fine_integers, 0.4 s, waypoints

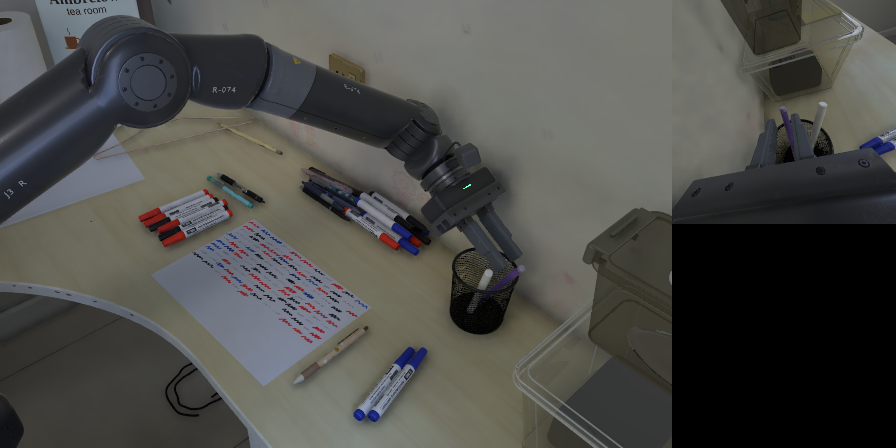R 362 -735 878, -62 -61 -50, -71 71 0, 21. Camera -282 -557 1457, 77 7 -64, 8 -100 0
36203,-73522,87763,8133,-19634,4697,2129

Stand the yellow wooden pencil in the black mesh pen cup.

36658,-72989,88639,8142,-19641,4691,4613
